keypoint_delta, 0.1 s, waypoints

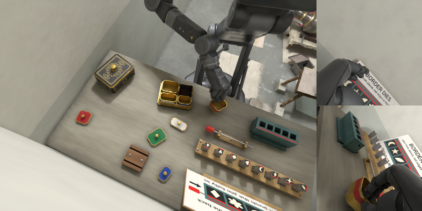R 257 721 356, -6 93 -37, 57 -27 -78, 0, tips 15 38 124, 23 53 125, 6 53 126, -10 40 60, -21 40 54. L 623 475 144, -99 -1 -13, -13 4 99, 96, tips 15 12 123, 21 -106 124, 4 -106 125, -13 -107 122, -28 -104 102. Base. Camera 1580, 2 91 40, 100 -3 0

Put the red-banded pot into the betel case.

R500487500498501504503499497t501509497i499495498m500494497r500501498l500500499 L500500500 B500500500
